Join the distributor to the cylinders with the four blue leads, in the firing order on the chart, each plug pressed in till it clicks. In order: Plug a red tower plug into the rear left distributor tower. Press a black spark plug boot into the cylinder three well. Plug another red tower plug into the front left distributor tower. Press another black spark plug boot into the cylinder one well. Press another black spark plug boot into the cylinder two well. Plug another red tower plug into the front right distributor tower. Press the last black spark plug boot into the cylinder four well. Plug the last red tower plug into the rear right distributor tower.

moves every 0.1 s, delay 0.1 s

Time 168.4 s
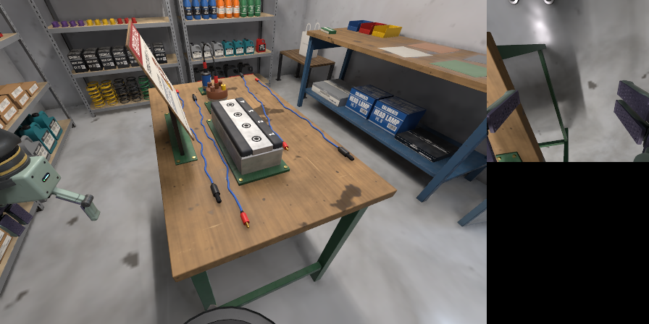C541 R409594313500600500401500483120e410572232 E491542

hold
E491500
E469500
E437500
E404501
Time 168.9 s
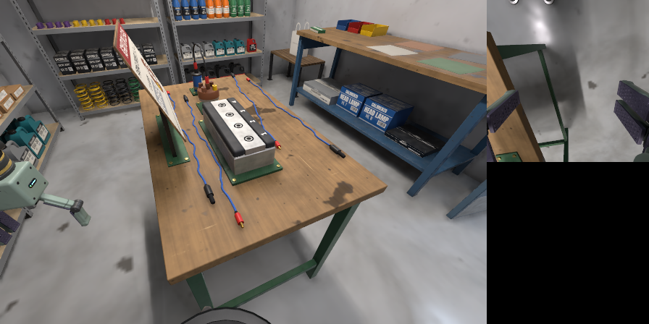C541 R404594306500600500403500477120e410572225 E487542

E378501
E362501
E359501
E367501
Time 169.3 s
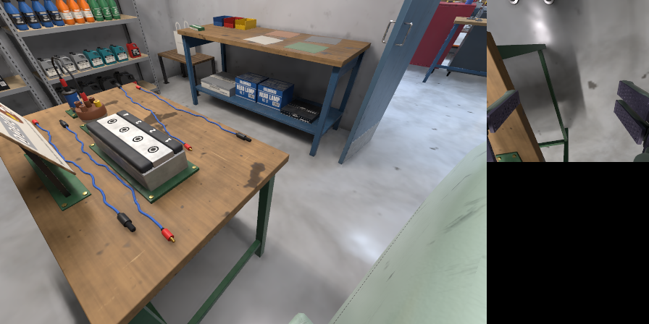C541 R381593249500600500427500431120e427572182 E457542

E389501
E421501
hold
hold
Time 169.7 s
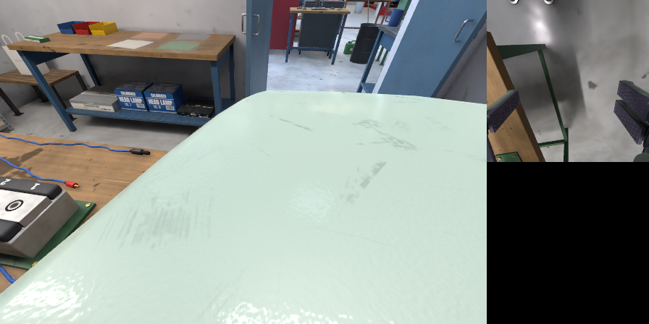C541 R387593194500600500466500406120e458572154 E430542

hold
hold
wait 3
E504500
E522500
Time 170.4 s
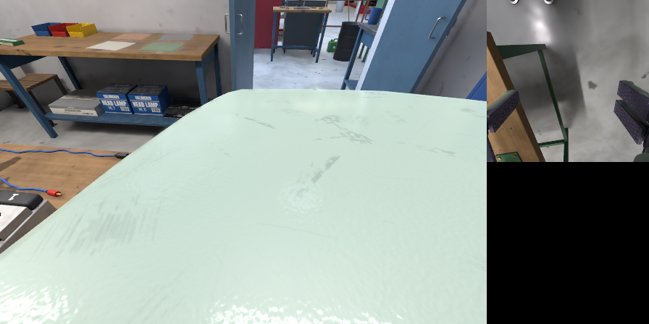C542 R389593190500600500469500405120e461572153 E428542

E551499
E585499
E614499
E635499
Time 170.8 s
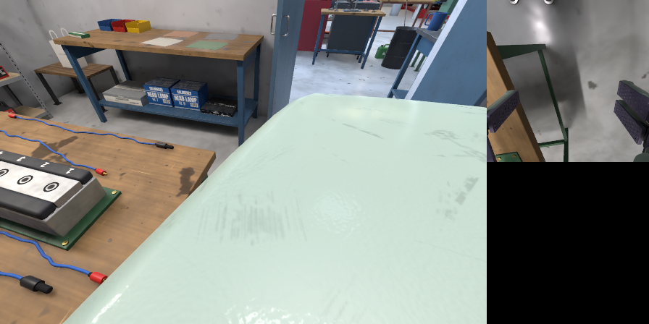C541 R381593217500600500447500415120e443572165 E442542

E644499
E641499
E626499
E601500
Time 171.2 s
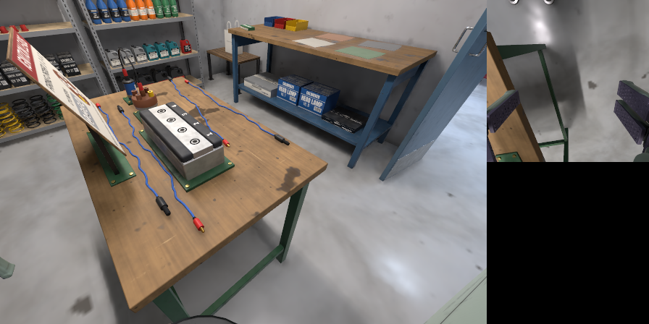C541 R393594289500600500408500461120e413572210 E477542

E566500
hold
hold
hold
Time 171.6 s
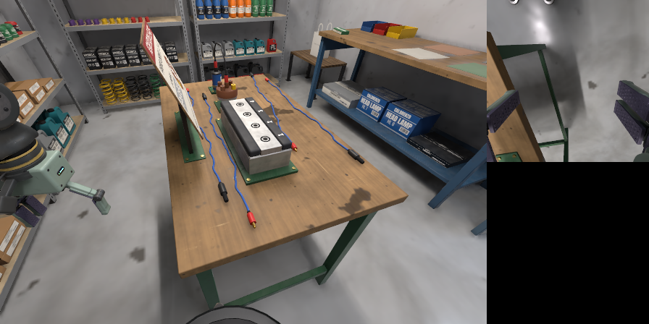C541 R413594317500600500401500488120e410572236 E493542

hold
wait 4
B500498501
B499495503
B498493505
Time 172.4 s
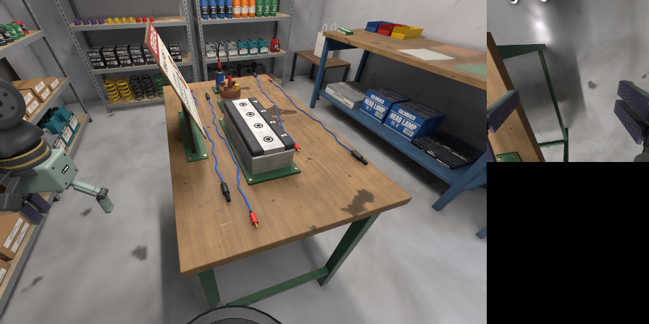C541 R414594318500600500401500489120e410572237 E494542

B498490506
B498488507
B498486509
B497484510
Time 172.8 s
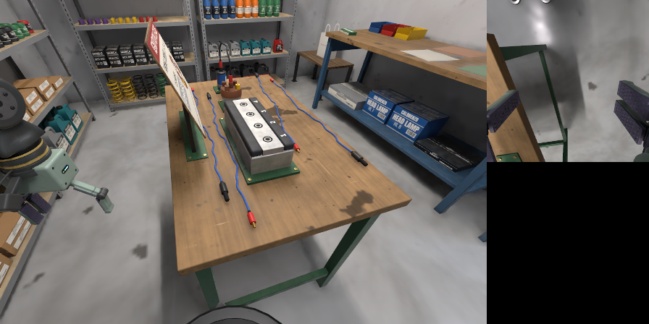C541 R414594318500600500401500489120e410572237 E494542

B497482511
B497480513
B496478515
B496476515
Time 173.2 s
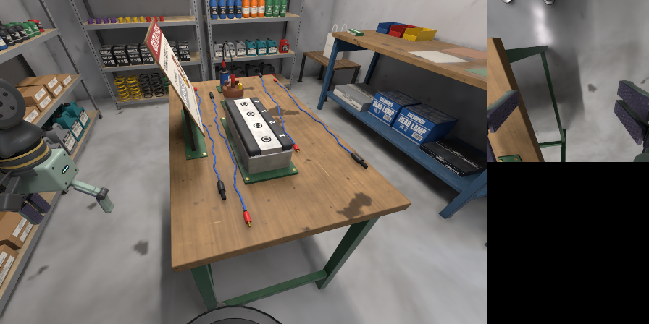C541 R414594318500600500401500489120e410572237 E494542

B495473516
B495472517
B495470519
B495468521
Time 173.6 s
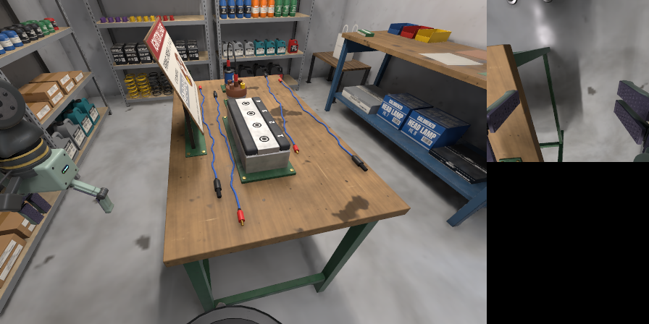C541 R414594318500600500401500489120e410572237 E494542

B495468521
B494465522
B494464522
B494462524
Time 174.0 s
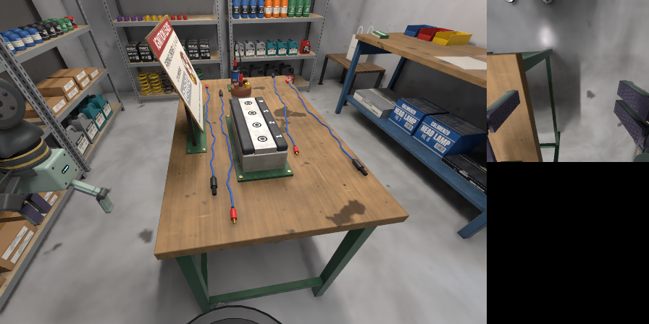C541 R414594318500600500401500489120e410572237 E494542

B494462525
B494460525
B493458526
B493457527
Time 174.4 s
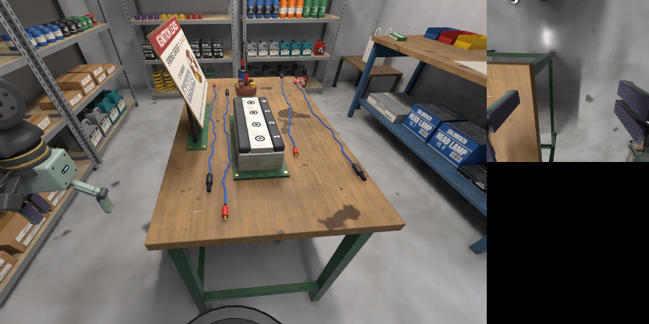C541 R414594318500600500401500489120e410572237 E494542

B493457527
B493456528
B493455528
B493455528
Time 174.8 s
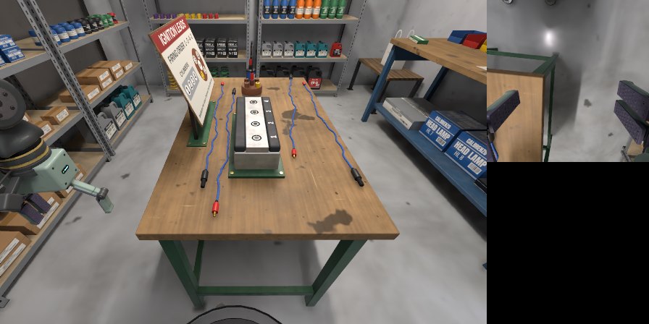C541 R414594318500600500401500489120e410572237 E494542

B493455529
B493454530
B493454529
B492454528
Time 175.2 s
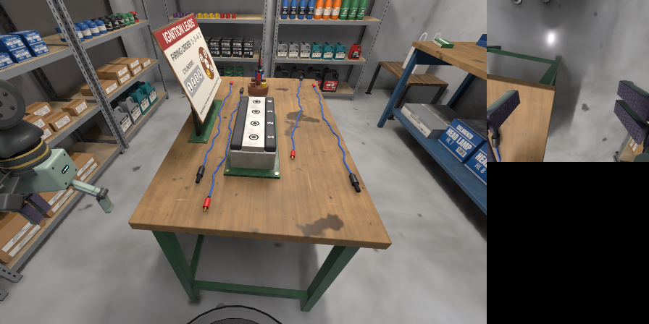C541 R414594318500600500401500489120e410572237 E494542

B492454529
B493454529
B493454529
B493455528
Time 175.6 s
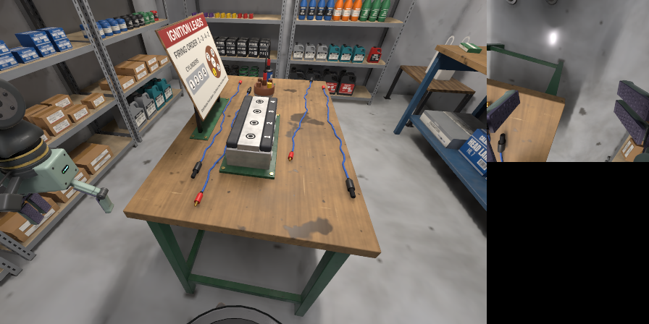C541 R414594318500600500401500489120e410572237 E494542

B493456528
B493455529
B493457527
B493458526
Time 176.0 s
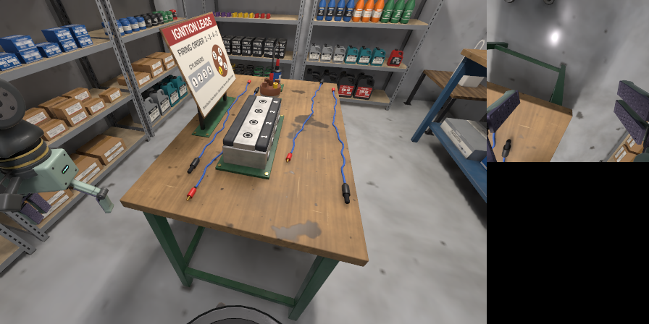C541 R414593318500600500401500489120e410572237 E494542

B493458526
B494459526
B494460525
B494461525
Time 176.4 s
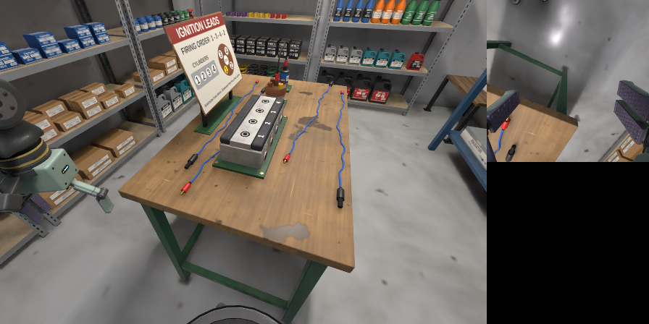C541 R414593318500600500401500489120e410572237 E494542

B494464523
B494465523
B494466521
B494468520
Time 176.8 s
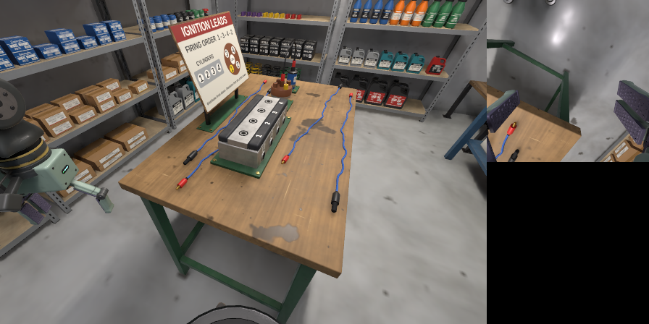C541 R414594318500600500401500489120e410572237 E494542

B495470519
B495471519
B496474517
B496476515
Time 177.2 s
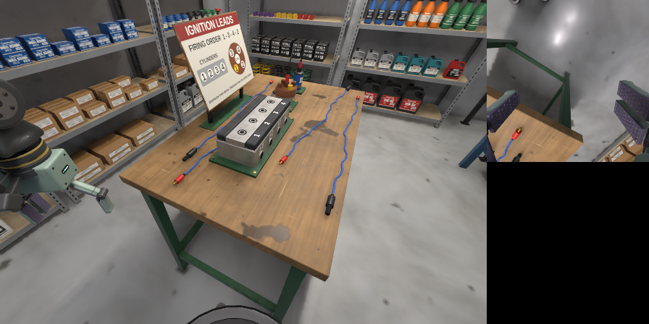C541 R414593318500600500401500489120e410572237 E494542

B496477514
B496478513
B497481512
B497484511
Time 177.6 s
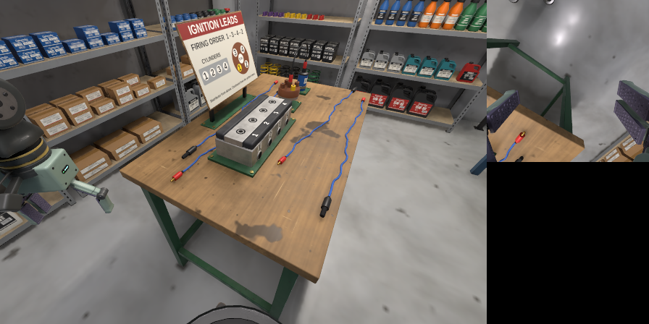C541 R414593318500600500401500489120e410572237 E494542

B497485510
B498487508
B499490506
B499493504
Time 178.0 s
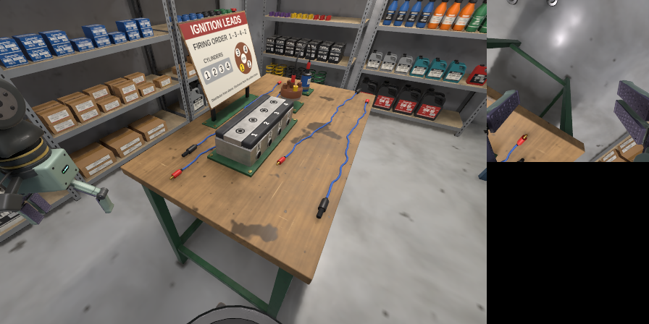C541 R414593318500600500401500489120e410572237 E494542

B499495503
B499497502
hold
B500498501
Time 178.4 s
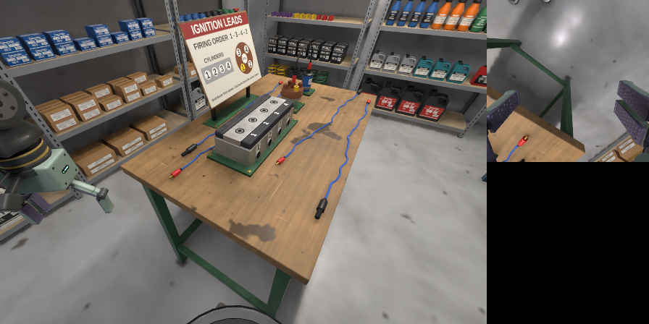C541 R414593318500600500401500489120e410572237 E494542

B499496503
B499494504
B498491506
B498489507
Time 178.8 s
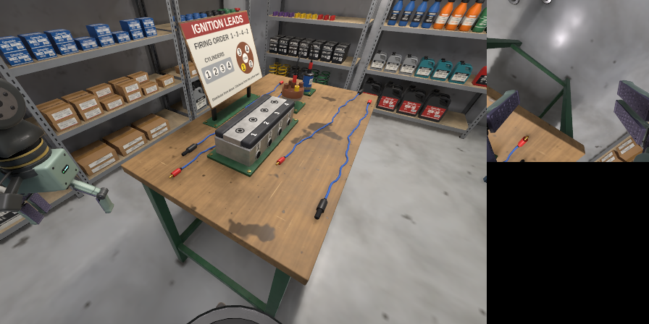C541 R414593318500600500401500489120e410572237 E494542

B498487508
B498485510
B497482512
B496480513
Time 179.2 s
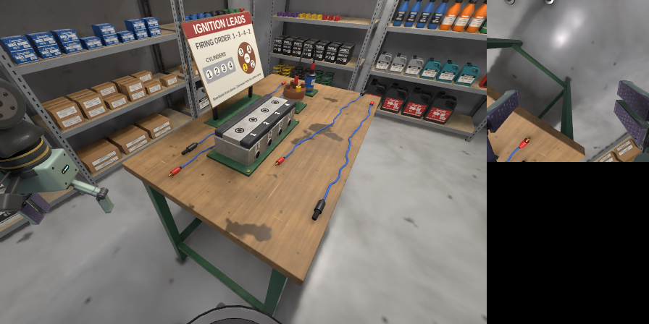C541 R414594318500600500401500489120e410572237 E494542

B496478514
B496477515
B496474517
B495472518
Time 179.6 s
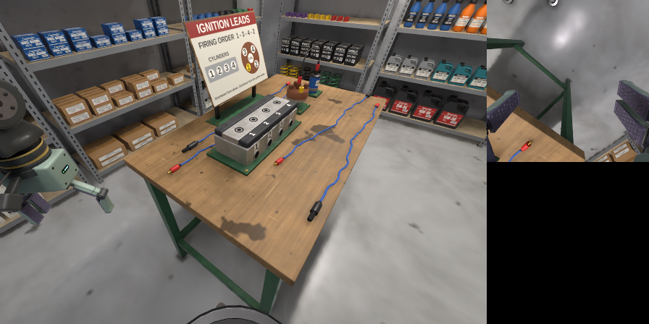C541 R414594318500600500401500489120e410572237 E494542

B495470519
B495469520
B495468522
B494466523
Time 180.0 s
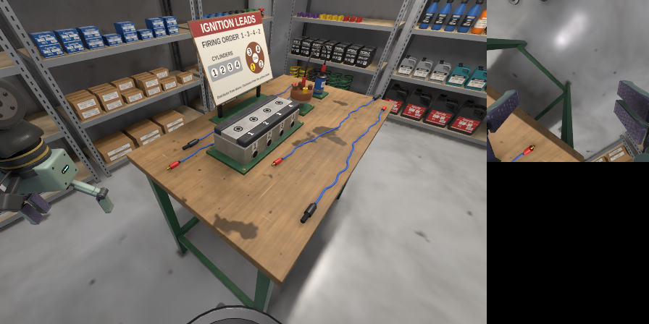C541 R414594318500600500401500489120e410572237 E494542

B494464523
B494463524
B494461525
B494460526
